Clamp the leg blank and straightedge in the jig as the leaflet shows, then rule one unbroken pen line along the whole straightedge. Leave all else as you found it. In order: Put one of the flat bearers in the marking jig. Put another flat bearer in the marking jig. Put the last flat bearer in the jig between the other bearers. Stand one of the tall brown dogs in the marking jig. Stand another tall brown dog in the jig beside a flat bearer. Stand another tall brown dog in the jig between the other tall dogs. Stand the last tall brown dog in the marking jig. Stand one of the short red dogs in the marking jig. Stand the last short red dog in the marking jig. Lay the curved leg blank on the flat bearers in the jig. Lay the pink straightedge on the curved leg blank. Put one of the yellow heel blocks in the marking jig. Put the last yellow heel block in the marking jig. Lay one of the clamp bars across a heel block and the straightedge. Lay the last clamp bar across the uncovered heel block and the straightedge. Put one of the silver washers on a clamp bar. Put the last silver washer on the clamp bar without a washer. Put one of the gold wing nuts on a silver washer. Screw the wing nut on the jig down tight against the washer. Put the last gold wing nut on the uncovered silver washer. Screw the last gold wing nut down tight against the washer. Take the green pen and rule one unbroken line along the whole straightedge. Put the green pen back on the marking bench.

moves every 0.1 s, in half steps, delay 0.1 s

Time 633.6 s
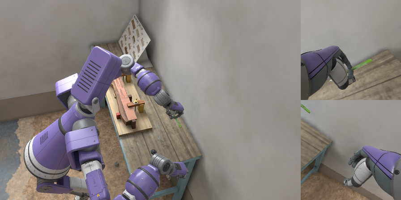C546 R552781401500600500594499534044t515517624i524576625m506576625r490540566e478746340 L558783495500600500410500457000t518463606i519446608m506455565r490458557e482724540

B496525500
L500500500t502481488i504518486m500500499r500499499 B496528500
B496531499
B495534499
B495536500
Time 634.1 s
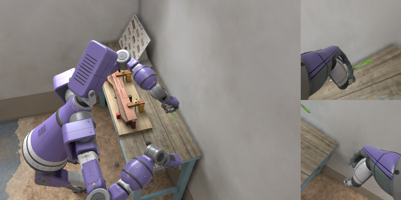C546 R546781414500600500594499533044t515517624i524576625m506576625r490540566e471746353 L551782507500600500410500457000t518463606i519446608m507455563r490456556e475724553

B494538500
B494539500
B494540499
B494541500
B495540500
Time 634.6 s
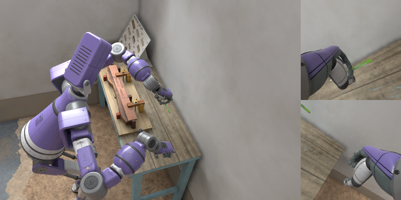C546 R536781431500600500594499533044t515517624i524576625m506576625r490540566e461746371 L541782525500600500410500457000t518463606i519446608m507455563r490456556e465724571

B495539500
B495538499
B494536499
B495534500
B495531500
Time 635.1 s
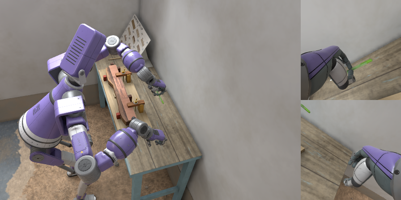C546 R527781449500600500594499533044t515517624i524576625m506576625r490540566e452746388 L532783543500600500410500457000t518463606i519446608m507455563r490456556e456724588

B496528500
B496525500
B497521500
B498517500
B499513500
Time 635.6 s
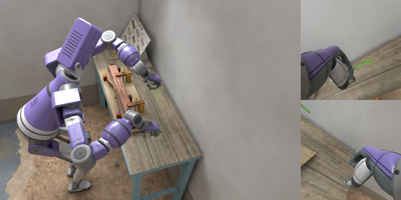C546 R520781461501600500594499533044t515517624i524576625m506576625r490540566e446746399 L526782554500600500410500457000t518463606i519446608m507455563r490456556e451724599

B499509500
hold
hold
hold
hold
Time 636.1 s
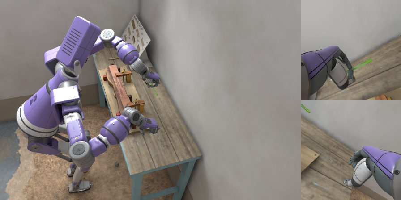C546 R519781463501600500594499533044t515517624i524576625m506576625r490540566e445746401 L525782557500600500410500457000t518463606i519446608m507455563r490456556e450724601

hold
hold
hold
L486500508496504500500
L472500519491510501500
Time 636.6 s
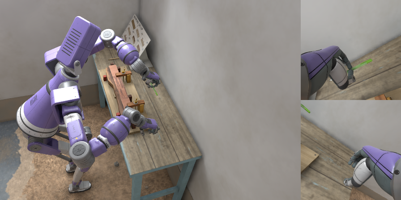C546 R519781463500600500594499533044t515517624i524576625m506576625r490540566e445746401 L525783557500600500410500457000t518463606i519446608m507455563r490456556e449724602

L454500535487516501500
L439500547480522503500
L427500554476526503500t502482489i504518485e414518600
L419500559473528502500e397526600
L416500561473530502500e389532591
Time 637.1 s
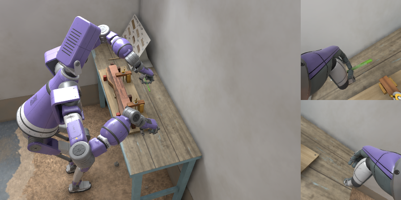C546 R519781463500600500594499533044t515517624i524576625m506576625r490540566e445745401 L510782567497599485404494475000t518463606i519446608m507455563r490456556e431728625

L416502561474530504500e389536575
L417502563472530503500e384538564
L418500562472528503500
L418500562472530503500
L419502559474530504500
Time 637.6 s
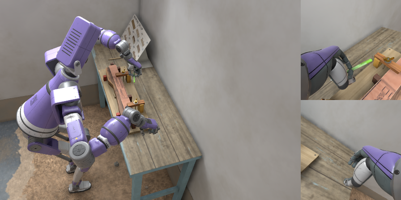C546 R519781463501600500594499533044t515517624i524576625m506576625r490540566e445746401 L488782582489592463401489502000t518463606i519446608m507455563r490456556e402738640

L420502561474530504500
L418502562473530502500
L417502560472530503500
L419502559473530505500
L421502558473532505500
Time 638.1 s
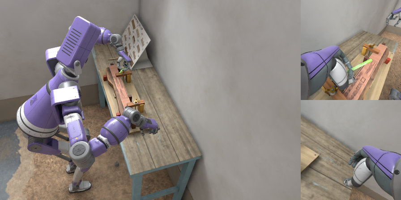C546 R519781463500600500594499533044t515517624i524576625m506576625r490540566e445746401 L467783597475582448405491530000t518463606i519446608m507455563r490456556e382746643

L420504561473532502500
L418504562472532503500
L417504560472530503500
L421508558474530504500
L422514557474530504500
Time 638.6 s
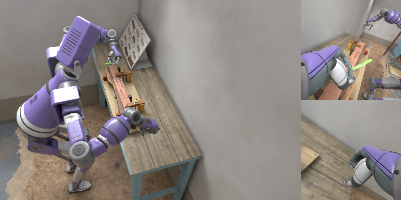C546 R519781463501600500594499533044t515517624i524576625m506576625r490540566e445746401 L446783612459567439416499555000t518463606i519446608m507455563r490456556e374748642

L433520548477526505500
L444524539480522503500
L458530531487518501500
L467536523489514502500e515506502
L479538515492510502500e517504501
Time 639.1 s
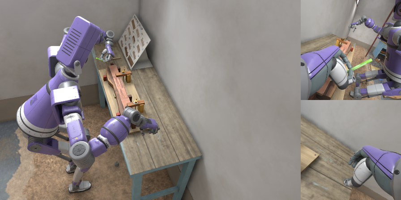C546 R519781463501600500594499533044t515517624i524576625m506576625r490540566e445746401 L430788623446556437428508569000t518463606i519446608m507455563r490456556e376751642

L491532508
L497520502
hold
hold
hold
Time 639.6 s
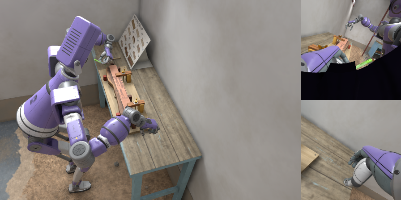C546 R519781463500600500594499533044t515517624i524576625m506576625r490540566e445745401 L428794624444554438430509571000t518463606i519446608m507455563r490456556e378751643

L506508501
L511516503
L515518502500502500500
L517516504
L514514501
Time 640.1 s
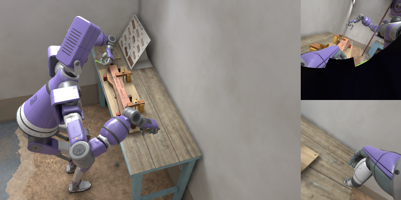C546 R519781463500600500594499533044t515517624i524576625m506576625r490540566e445745401 L431797625443554438431509572000t518463606i519446608m507455563r490456556e382753643

L510510496
L506508494
L505506492
L504506491
L504506491
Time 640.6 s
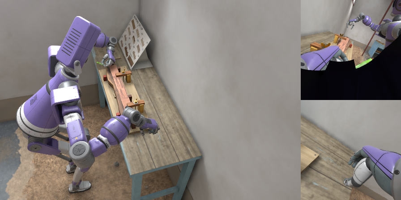C546 R519781463501600500594499533044t515517624i524576625m506576625r490540566e445745401 L432799623443554438431509572000t518464607i519446608m507455563r490456556e383753643

hold
L501502497
L502502499
hold
hold
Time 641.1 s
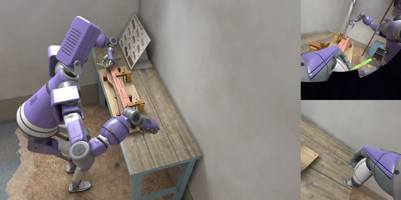C546 R519781463501600500594499533044t515517624i524576625m506576625r490540566e445745401 L433800622443554438431509572000t518464607i519447608m507455563r490456556e383753643

L500500504
L498500508
L498502508
L498502508
L500502507
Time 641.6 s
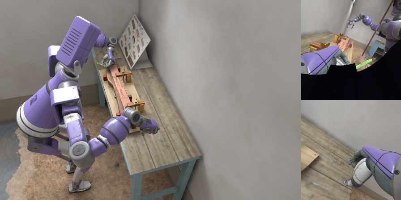C546 R519781463501600500594499533044t515517624i524576625m506576625r490540566e445745401 L432799623443555438431509572000t518464607i519446608m507455563r490456556e383753643

L502502503
L505504492
L509504480
L513502468
L517500459
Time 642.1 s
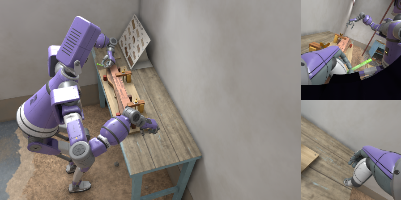C546 R519781463500600500594499533044t515517624i524576625m506576625r490540566e445745401 L433800620443555438431509572000t518464607i519447608m507455563r490456556e383754643

L518500454
L519500451
L519500451e506494501
L517502452
L517500452
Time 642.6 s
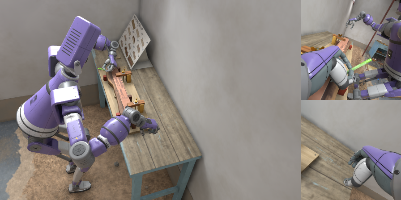C546 R519781463500600500594499533044t515517624i524576625m506576625r490540566e445746401 L438800608443554438431509572000t518464607i519447608m507455563r490456556e383753643

L519500451
L519500451
L518502454
L518502454
L519502451
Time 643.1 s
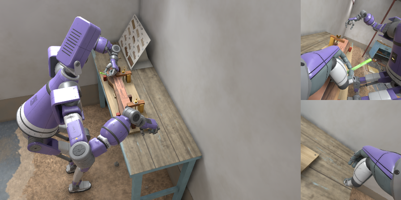C546 R519781463501600500594499533044t515517624i524576625m506576625r490540566e445746401 L442800595443555438431509572000t518464607i519447608m507455563r490456556e386754643

L519500451
L519500451
L519500451
L517502452e522500498
L517502452e522498498
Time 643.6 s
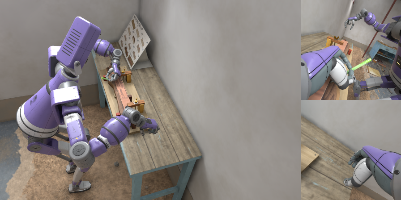C546 R519781463501600500594499533044t515517624i524576625m506576625r490540566e445746401 L447800583443555438431509572000t519464607i519447608m507455563r490456556e391755642

L519500451e528502497
L519500451e528504497
L519500451
L519502451
L519502451
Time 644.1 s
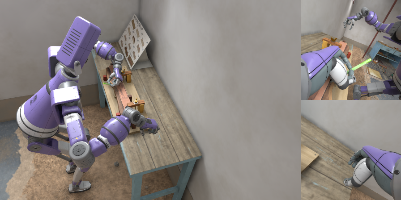C546 R519781463501600500594499533044t515517624i524576625m506576625r490540566e445746401 L452800570443555438431509572000t519464607i519447608m507455563r490456556e398755641

L517502452
L517500452e530514491
L519500451e527520490
L519500451e529522489
L518502454e530520488
